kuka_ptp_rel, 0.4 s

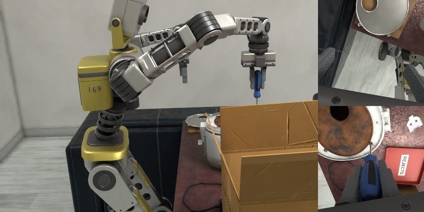R joints 126 14 -126 74 -48 80 139, 501 -90 325, -3 -1 -100, 100 -8 -2, 24. L joints 132 98 -120 128 93 -103 31, 287 391 241, 0 0 -100, 0 -100 0, 110. Torso joints 397. Base. Camera 97 -1621 817, 3 94 -33, 100 -6 -7

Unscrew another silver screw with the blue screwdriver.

R: PTP_REL {A1 2.05, A2 3.96, A3 1.27, A4 8.27, A5 -4.23, A6 -4.85, A7 -5.70}
R: GRIP(0.0)
L: PTP_REL {A1 -0.03, A2 -0.11, A3 -0.07, A4 -0.13, A5 0.01, A6 0.09, A7 -0.03}
